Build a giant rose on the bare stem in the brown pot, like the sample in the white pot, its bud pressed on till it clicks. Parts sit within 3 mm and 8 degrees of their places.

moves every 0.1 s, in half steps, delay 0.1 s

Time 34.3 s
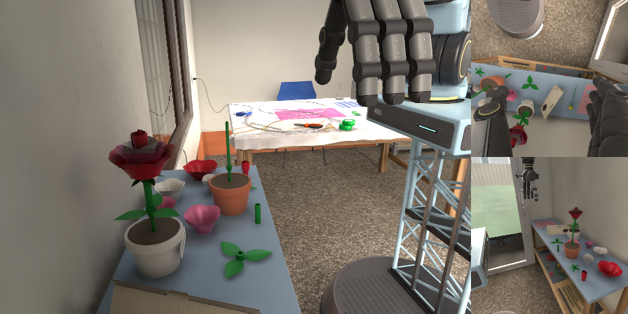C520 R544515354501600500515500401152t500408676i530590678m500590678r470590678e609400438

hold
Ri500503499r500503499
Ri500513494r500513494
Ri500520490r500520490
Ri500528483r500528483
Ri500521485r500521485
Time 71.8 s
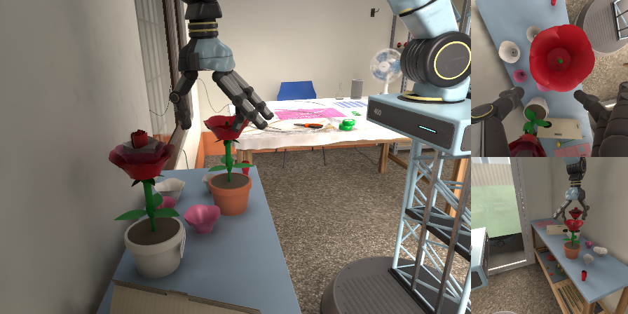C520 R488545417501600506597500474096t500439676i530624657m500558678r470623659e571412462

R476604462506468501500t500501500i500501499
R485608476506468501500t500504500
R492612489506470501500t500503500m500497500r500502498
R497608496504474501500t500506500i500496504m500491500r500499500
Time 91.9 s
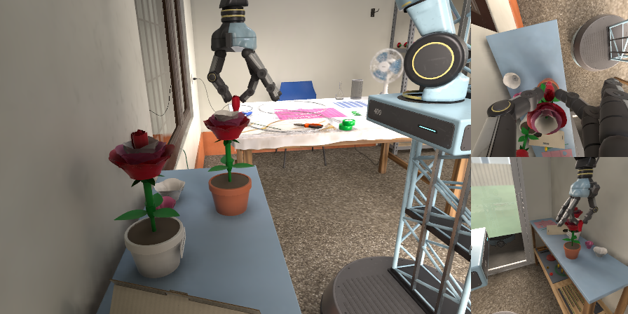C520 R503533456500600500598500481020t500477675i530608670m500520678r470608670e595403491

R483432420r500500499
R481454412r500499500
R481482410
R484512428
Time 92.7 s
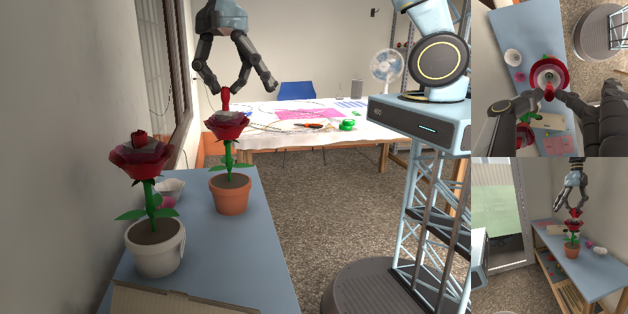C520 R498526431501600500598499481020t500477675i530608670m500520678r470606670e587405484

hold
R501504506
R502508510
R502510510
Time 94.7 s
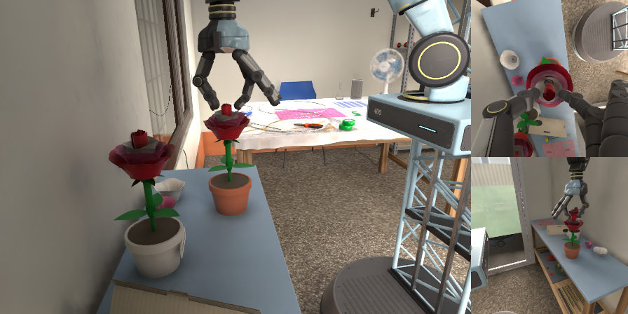C520 R498535433500600500598500481035t500470676i530618663m500528678r470619662e583407485

R500484500i500505496r500505496
R500480500i500505496
R500478500500500498500t500501500i500504496m500499500r500501499
R500480500499500496500t500504500i500503497m500495500
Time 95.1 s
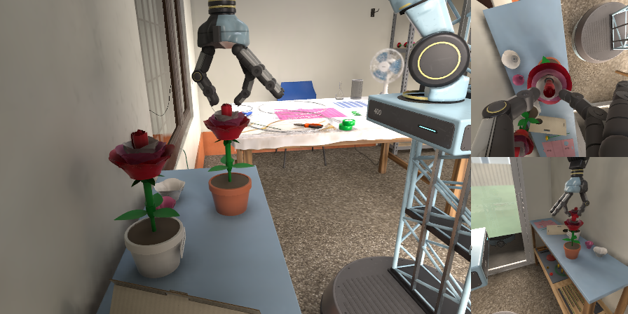C520 R498531433501600500598499481035t500470676i530622659m500528678r470624658e585406485

R500482500499500496500
R500486500499500494500t500504500m500495500
R498490500499500494500t500504500m500495500
R498496502499500494500t500504500m500495500
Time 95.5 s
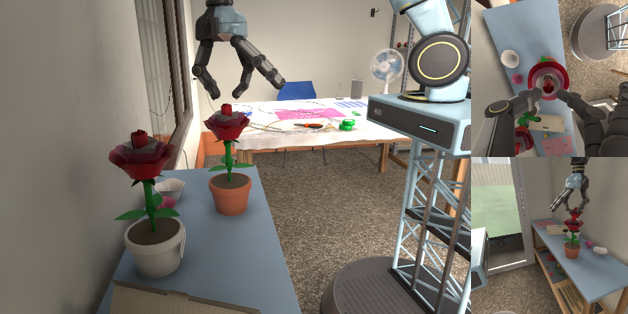C520 R498528432504600499598495481025t500474675i530624657m500522678r470625657e585406486

R500500502499500496500t500504500m500495500
Rt500504500m500495500
R500504500500500498500t500504500m500495500
R500506500t500504500m500495500
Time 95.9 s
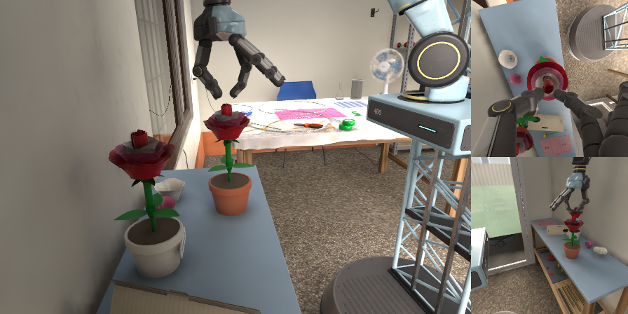C520 R498528433506600498598494481016t500478675i530624657m500517678r470625657e584407486

R498508500t500504500m500495500
R500510500t500504500m500495500
R500510500t500504500m500495500
R500510500t500504500m500495500
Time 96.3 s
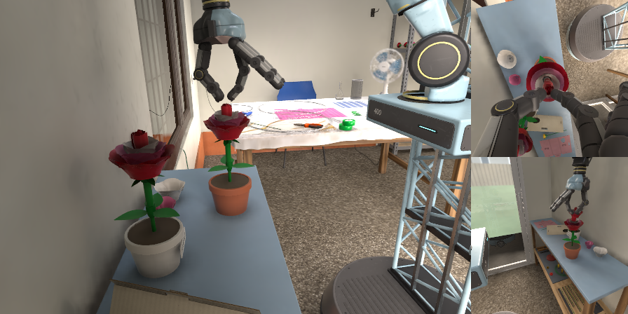C520 R498530433507600498598493481006t500483675i530624657m500511678r470625657e582407486

R500510500t500504500m500496500
R500510500t500504501
R500510500t500504501m500499500
R500512500t500501499m500494497r500499500
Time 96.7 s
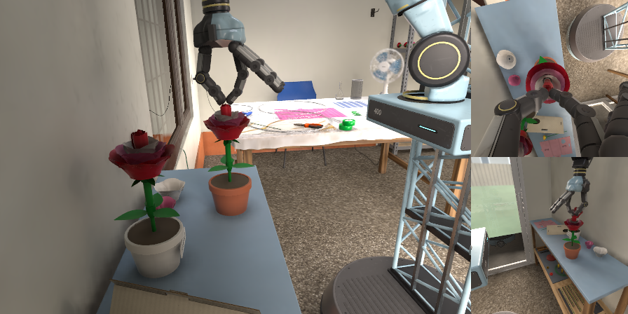C520 R498531433507600498598493481000t500487676i530624657m500510679r470625657e581408487

R502516500t500502498i500496504m500490496r500496503
Ri500493506r500494505
hold
Ri500497502r500495504
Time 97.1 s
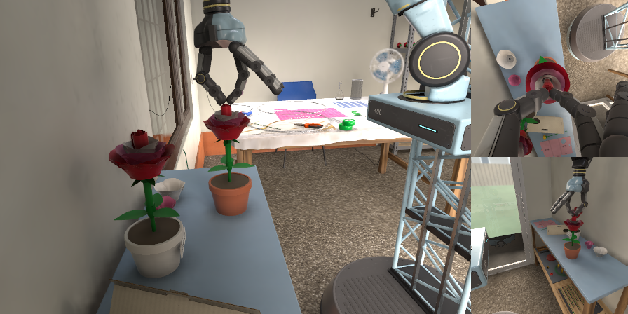C520 R498531433506600498598493481000t500487675i530620661m500509678r470620661e581408487

Ri500497502r500495504
R500510500i500496503
R500492500
R502466502t500502500m500492497
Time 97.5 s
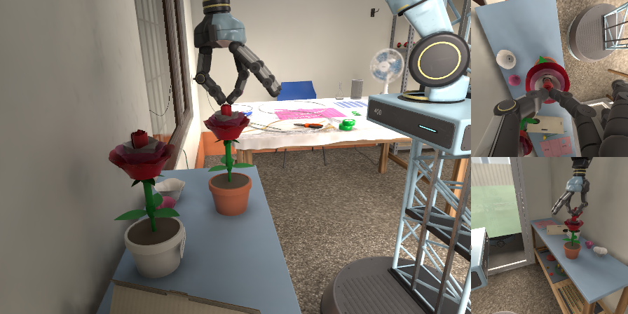C520 R498531433507600498598493481000t500487675i530615665m500507678r470615665e582408487

R515434505t500484507i500502499m500514505r500502499
R534416510t500446509i500507494m500551508r500507495
R558422513t500432503i500509492m500577501r500509492
R572440517t500438495i500508493m500567495
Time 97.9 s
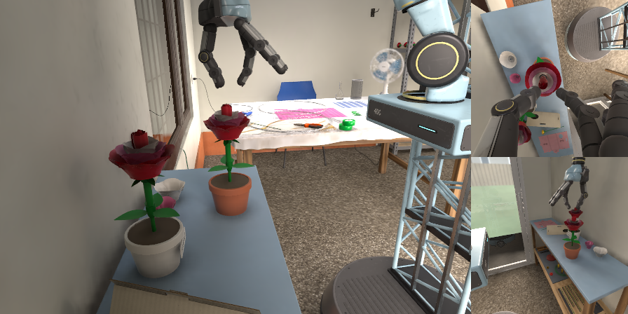C520 R503518434506600498598493481055t500459684i530618662m500536686r470619662e591403485

R566458514i500505496m500540492r500505496
R547472511t500480493r500503497
R523488506r500505496
Rt500495498r500502498
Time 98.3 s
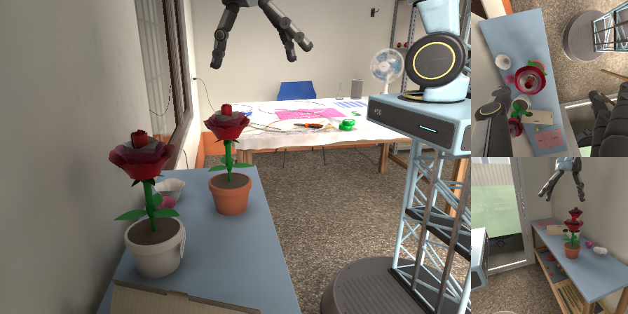C520 R515510437506600498598494481152t500411677i530625657m500590679r470623659e609396478

hold
hold
hold
hold
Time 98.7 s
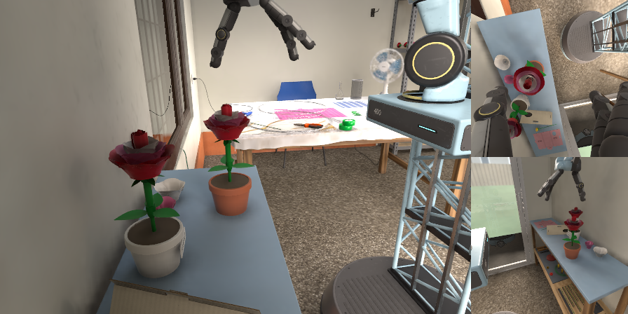C520 R515510437507600498598493481152t500407676i530625657m500590678r470625657e610396478

hold
Rt500501500
hold
hold
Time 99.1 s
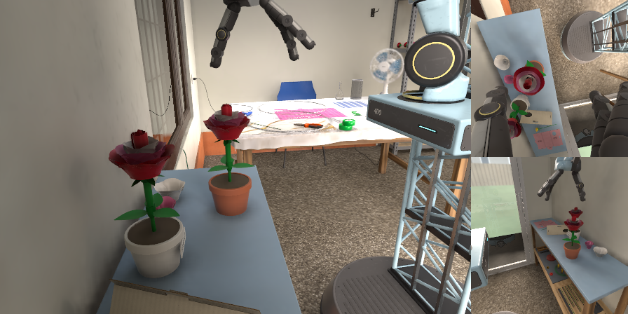C520 R515510437507600498598493481152t500407676i530625657m500590678r470625657e610396478

hold
hold
hold
hold
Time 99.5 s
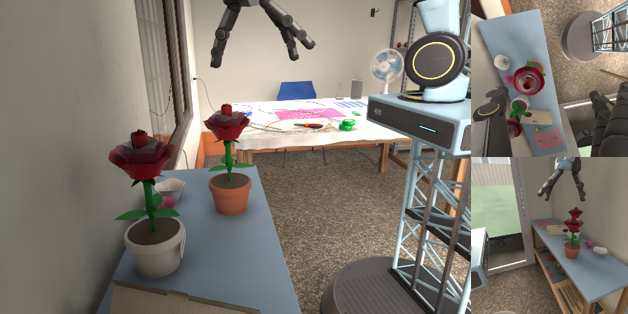C520 R515510437507600498598493481152t500408676i530625657m500590678r470625657e610396478

done
